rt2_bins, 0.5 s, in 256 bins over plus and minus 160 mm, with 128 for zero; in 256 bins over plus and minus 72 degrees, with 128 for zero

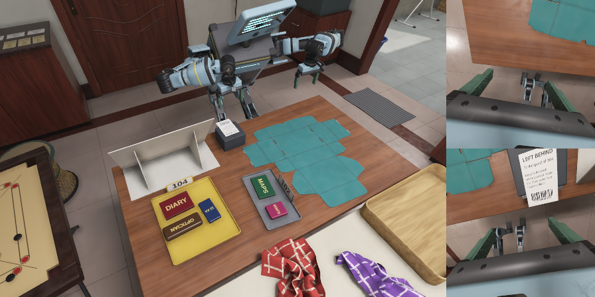R 452 -202 158, 0 8 -100, 9 -99 -8, 110. L 428 254 144, 0 0 -100, 0 -100 0, 110. Base. Camera 1411 -589 916, -65 23 -73, 35 94 -2

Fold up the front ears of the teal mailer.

0 128 128 128 128 128 128 0 128 128 128 128 128 128 0 197 188 125
